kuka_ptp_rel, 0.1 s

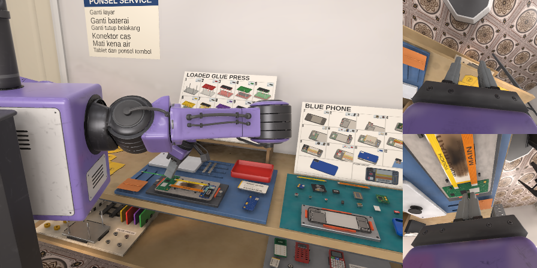R joints 136 87 27 126 80 65 121, 406 -274 72, 13 40 -91, -95 30 0, 5. L joints 113 36 70 132 75 88 -115, 327 72 141, 0 0 -100, 0 100 0, 40. Torso joints 772. Camera -515 -398 527, 95 2 -32, 2 -100 1

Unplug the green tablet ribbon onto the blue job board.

R: PTP_REL {A1 -3.02, A2 -5.68, A3 2.25, A4 -1.91, A5 3.48, A6 -3.72, A7 2.56}
R: GRIP(0.0)
L: PTP_REL {A1 0.27, A2 0.01, A3 0.28, A4 -0.04, A5 0.35, A6 0.29, A7 -0.20}
SET_torso({t1 -2.6})
